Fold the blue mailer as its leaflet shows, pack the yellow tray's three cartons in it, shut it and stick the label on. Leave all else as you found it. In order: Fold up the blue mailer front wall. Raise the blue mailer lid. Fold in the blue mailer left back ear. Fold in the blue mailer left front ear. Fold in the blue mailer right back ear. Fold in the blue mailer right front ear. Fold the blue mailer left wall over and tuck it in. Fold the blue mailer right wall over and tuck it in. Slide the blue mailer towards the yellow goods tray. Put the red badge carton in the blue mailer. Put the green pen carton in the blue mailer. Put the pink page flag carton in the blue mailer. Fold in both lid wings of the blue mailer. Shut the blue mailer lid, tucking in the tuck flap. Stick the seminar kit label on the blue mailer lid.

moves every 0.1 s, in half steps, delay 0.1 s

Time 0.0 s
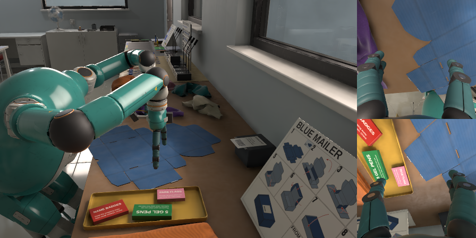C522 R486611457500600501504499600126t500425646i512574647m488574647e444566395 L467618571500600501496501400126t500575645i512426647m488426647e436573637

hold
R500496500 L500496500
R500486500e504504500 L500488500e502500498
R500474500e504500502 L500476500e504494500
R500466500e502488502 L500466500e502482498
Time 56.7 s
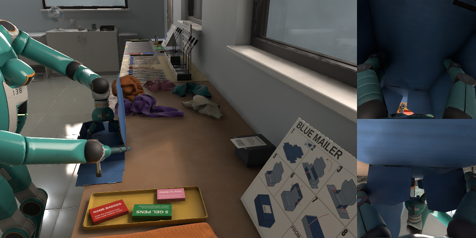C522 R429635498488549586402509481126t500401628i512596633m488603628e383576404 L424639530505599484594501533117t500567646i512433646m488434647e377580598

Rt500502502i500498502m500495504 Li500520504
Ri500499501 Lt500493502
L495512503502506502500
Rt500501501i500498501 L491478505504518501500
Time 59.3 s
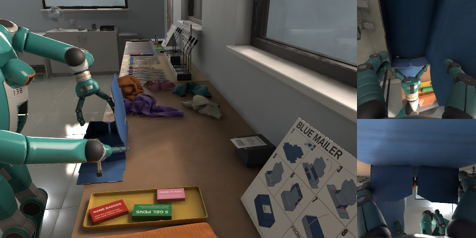C522 R429635498489550586402508482126t500406632i512587638m488587638e383576404 L424605517529595493594472519116t500567645i512434647m488434647e389564591

R492504503t500515508i500479508m500489505 L534500515501504494500
R488504502 L533500513501502492500
R486504500t500516509i500478508m500489505 L521500507501500492500t500501500
R488502500500498498500 L510500503501500494500
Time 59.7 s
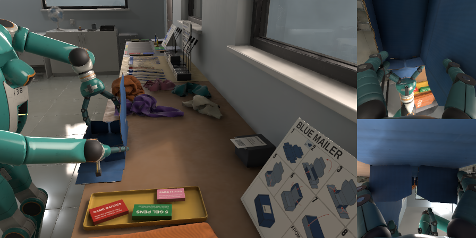C522 R428635498489550586402508483126t500406632i512585639m488585638e382576403 L429605519533594493593469517114t500565646i512434647m488434647e389563593

R488502500t500518510i500478508m500489505 L497500506t500504499
R490504501 L465498519499500504500
Rt500519511i500477509m500487506 L441494530499500506500t500505499
L454496522
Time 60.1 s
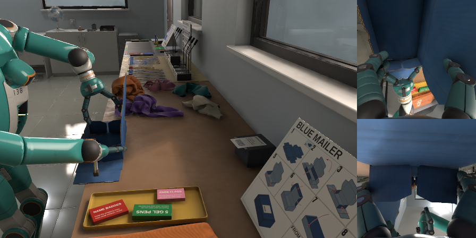C522 R426635498489550586402508482126t500405632i512585639m488584639e382576402 L427605521534594493593467517115t500566646i512434647m488434647e388563595

L483500508499500504500t500501500
R498504500 Lt500498500
hold
L500500500
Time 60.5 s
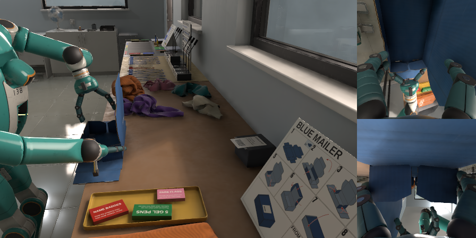C522 R426635498488550586402509482126t500405632i512585640m488584639e382576402 L421604524532594492594470517117t500569645i512434647m488434647e386564599

hold
Rt500518510 L500498500
L500496500
L500498500
hold
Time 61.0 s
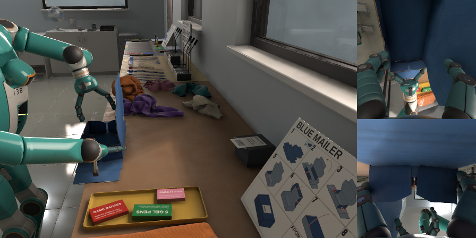C522 R426635498488550586402509482126t500405631i512584640m488584639e382576402 L421604524532594492594470517115t500567645i512434647m488434647e386564599

hold
Rm500486506 L493500535501514496500t500492500i500509500m500508500
L488500569501530492500t500488500i500512500m500512500
L485502581501536490500i500512500m500512500
L483502578501536490500t500493500i500512500m500512500
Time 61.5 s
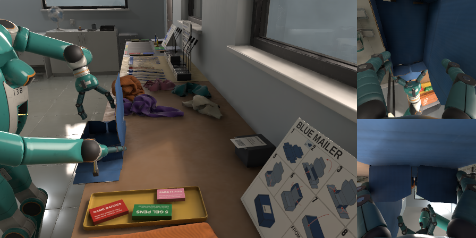C522 R426635498488550586402509482126t500405631i512584640m488584639e382576402 L419604533534593488594466503098t500558645i512444647m488443647e379562613

L482502572501536490500t500495500i500512498m500512499
Rt500517509i500477508 L480502570501536492500t500495500i500512494m500512495
L478504568499536492500t500494500i500513488m500512490
L477504563499536490500t500492499i500512486m500513485
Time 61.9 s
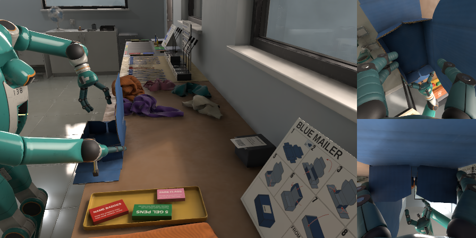C522 R426635498488550586402509482126t500405631i512584640m488584639e382576402 L415604547536591481590460480079t500552645i512457644m488456645e368559627

L475504559501536490500t500491495i500504493m500504493
L478504555501536490500t500490492i500503495m500503494
R500504500500500500500 L479504551501536492500t500490488m500502497
Rt500516510m500485506 L477506547501534492500t500490491i500501500m500501500
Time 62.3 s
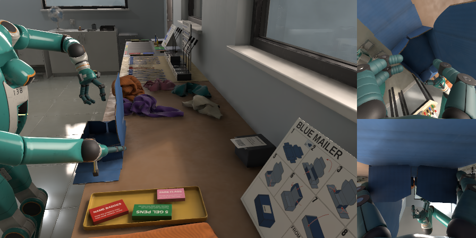C522 R426635499488550586402509481126t500405631i512584640m488584639e382576402 L409605562536589470575454453055t500540639i512468632m488467632e348551643

L476510543501534490500t500490498i500505498m500505498
L472518540501536490500t500501500i500501500m500501499
L470528538501536492500t500501497
L469538536501534492500t500499497i500502499m500502499
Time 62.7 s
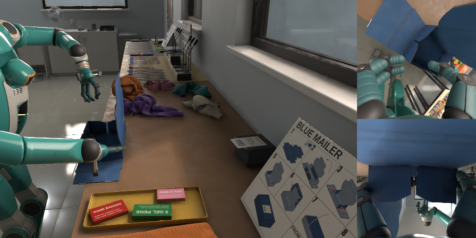C522 R426635498488550586402508481126t500404630i512584640m488583640e382576402 L404607570533587463559450437043t500531634i512471630m488470631e338545648

L465546533501534490500t500500497i500499500m500499500
L463552531501534490500t500500498
L462560529501534492500t500501499
L460564525501536492500
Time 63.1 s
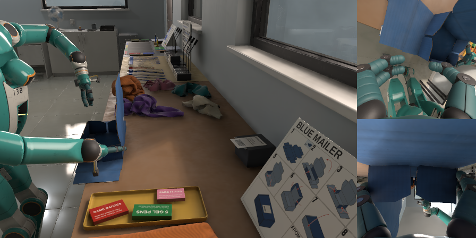C522 R426635498488550586402508481126t500404630i512583640m488583640e382576402 L395618578527585455535448422045t500532630i512470631m488470630e327542651

L459566520501534490500i500499500
L462570515504532488500e488518500
L482578499506514485500
L504582484509496481500e490580488
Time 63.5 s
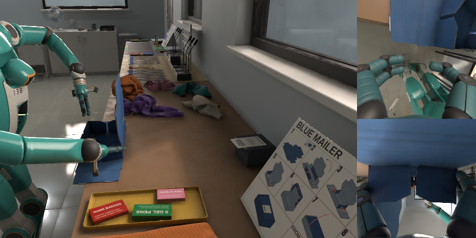C522 R426635498488550586402508481126t500404630i512583640m488583640e382576402 L387631582522584451513447416046t500532630i512469631m488469630e325545651

L517568482508492485500e488584484
L529540492503494492500
L544514500
L554504502
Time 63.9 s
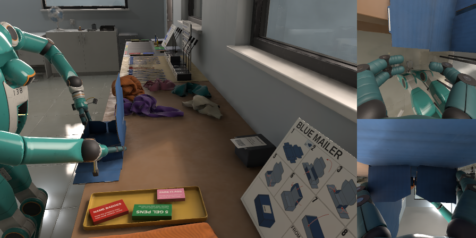C522 R426635498488550586402508481126t500404630i512583640m488583640e382576402 L391646579532583455510450414046t500532630i512469631m488469630e326561647

L546486504
L524472503
L516454500503502505500
Rm500485506 L519440495507506509500
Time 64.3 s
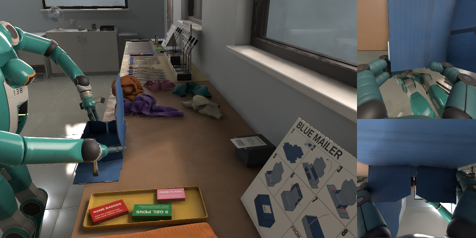C522 R426635498488550586402508481126t500404630i512583640m488583640e382576402 L399643580532583455510450414046t500532630i512469631m488469630e329560647

L525426481508508515500
R500502500 L529418466509510523500
L534418448511512524500
Rt500517510i500481507m500483507 L538426433511510522500i500502500
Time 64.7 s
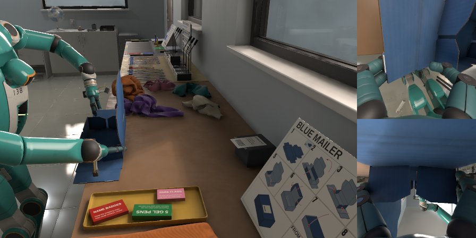C522 R426635498488550586402508482126t500403630i512582641m488583640e382576402 L404628576520589459511456411047t500532630i512467631m488469631e339554646

L538442419512508518500
L534456402508506511500i500505499
Ri500486505m500483507 L524476402505504507500m500504500
L517490411
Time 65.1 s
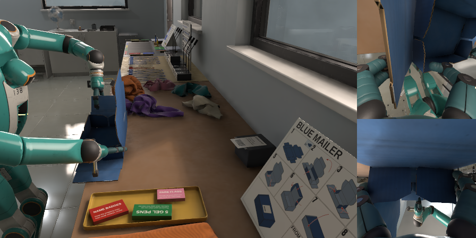C522 R426635498489550586402508482126t500403629i512579642m488582640e381576402 L411615560506594465512465407048t500532630i512468631m488467631e360554636

L510500433i500503499m500503499
L506502456m500503499
L505498497491498495500m500506499
L504490543477496489500i500508499m500509499e442492554
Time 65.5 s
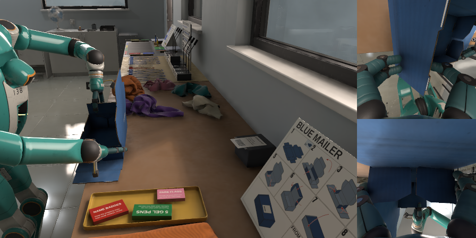C522 R426635497488550586402508482126t500403629i512579642m488582641e381575402 L414613546505594467512466407051t500532630i512465631m488464631e369557628

Rt500518511i500487505m500483506 L501492589470494486500i500507499m500508499
L498502617466494483500i500501501m500503500
L495516619464494483500i500498501m500499500
L496530613464492485500i500497501m500497501
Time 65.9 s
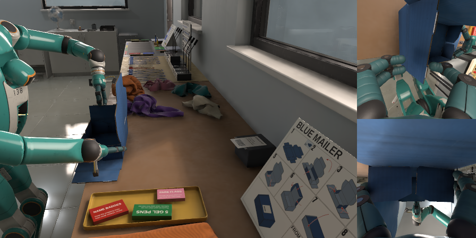C522 R426635498488550586402508481126t500404630i512580642m488582641e382576402 L414612566516583447510445417044t500532630i512472630m488472630e344555644

L498534603466490485500m500497500
L498534601467490487500
Rt500518511 L498524570479494491500m500499500
L498510526
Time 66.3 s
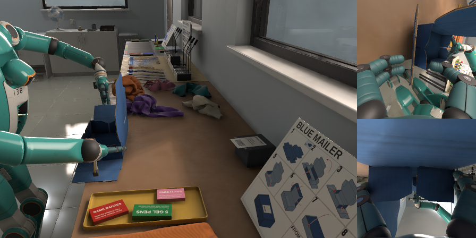C522 R426635498488550586402508481126t500404630i512580642m488582641e382576402 L414619587528566430509426434046t500532630i512470631m488469630e328560647

R500502500
hold
hold
hold
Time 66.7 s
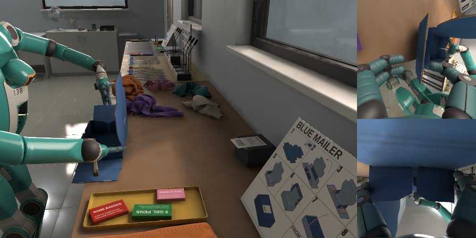C522 R426635498488550586402508481126t500405631i512580642m488582641e382576402 L414619588529565429508425435046t500532630i512469631m488469631e328560647

L511502510492502499500t500495500i500506500m500506500
L520508519484504496500t500489500i500512500m500512500
L514526512482504497500t500488500m500512500
Ri500487504m500482506 L506538501486502498500t500496499i500502499m500502499
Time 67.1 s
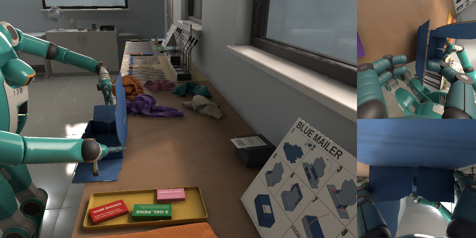C522 R426635498488550586402508481126t500405631i512580642m488582641e382576402 L416620591528559424505420440032t500526630i512477631m488476631e329564646

L502534488490500499500t500502500i500503500m500502500
L501518480494500499500t500501500m500503500
L505494466496498499500t500498500i500503500
L509474453496496497500t500495500
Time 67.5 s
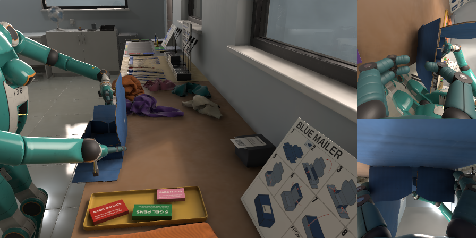C522 R426635498488550586402508481126t500405631i512580641m488582640e382576402 L417625586529553420505416446025t500523630i512481631m488481630e330572642

L514472441497494495500t500494498i500505498m500504498
L517480438497492495500t500490495i500509496m500507496
L522498445497492495500t500491495m500508496
Ri500488505m500481507 L524508459497494495500t500502502i500497502m500497502
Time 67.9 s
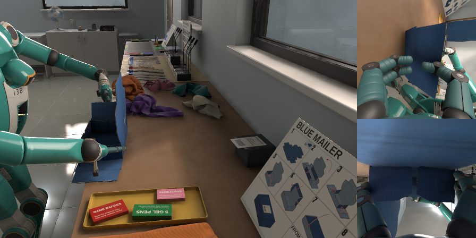C522 R426635498488550586402508481126t500405631i512580641m488582640e382576402 L420621575534550420505414449011t500515626i512487628m488486628e331572642

L515508478496496497500t500507505
Lt500509505
Lt500506503
hold
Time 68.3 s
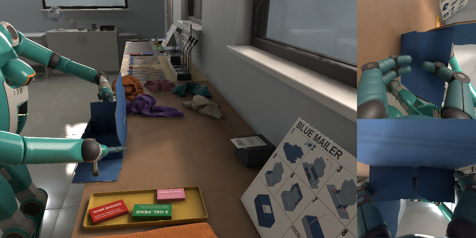C522 R426635498488550586402508481126t500405631i512581641m488583640e382576402 L423622571536548420504413451020t500520630i512483631m488482630e334575639

L500502498t500505501i500497500m500497500
L506504485500494498500t500513501i500488500m500489500
L514508470503490494500t500517499i500487500m500487500
Rm500479507 L516508458505492497500t500515499m500490500
